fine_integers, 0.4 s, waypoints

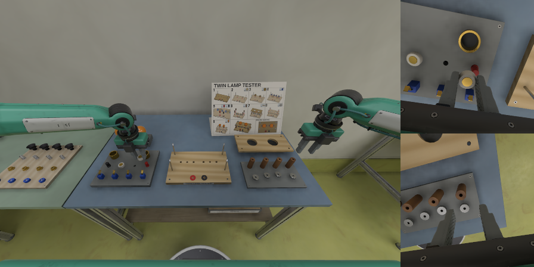R 491 -423 142, -1 0 -100, -6 -100 0, 38. L 503 264 86, 0 0 -100, 1 -100 0, 26. Base. Head 0 42. Camera 137 0 552, 74 0 -67, 0 -100 0
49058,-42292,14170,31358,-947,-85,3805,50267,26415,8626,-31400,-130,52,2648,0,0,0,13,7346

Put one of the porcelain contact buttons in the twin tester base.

49107,-42356,14112,31366,-946,-93,3805,51800,9786,7942,-31410,-121,81,1662,-2,3,-1,-17,7341
